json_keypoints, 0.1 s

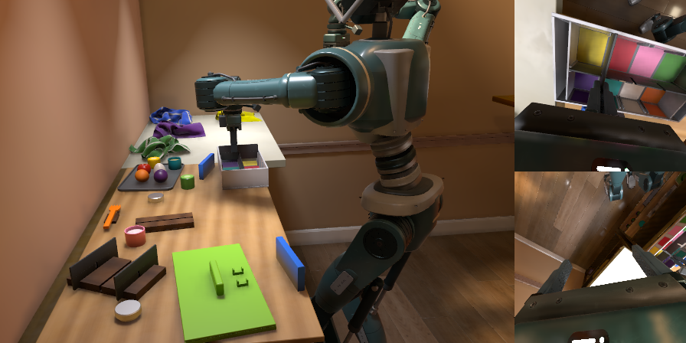R 295 -293 1160, 0 0 -100, 0 100 0, 110. L 505 26 924, 0 0 -100, -69 72 0, 3. Base. Camera -430 1154 1332, 57 -76 -32, -81 -59 -2
{"right": {"points": [295.0, -293.2, 1280.2, 295.1, -358.1, 1160.1, 295.2, -228.1, 1160.2]}, "left": {"points": [504.6, 26.5, 1043.5, 496.7, 34.5, 923.5, 512.4, 18.1, 923.5]}, "base": [0.0, 0.0, 0.000]}

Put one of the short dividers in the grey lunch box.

{"right": {"points": [295.7, -293.2, 1280.1, 295.7, -358.1, 1160.0, 295.8, -228.1, 1160.1]}, "left": {"points": [505.0, 26.7, 1023.6, 498.1, 33.9, 903.6, 512.0, 19.3, 903.6]}}
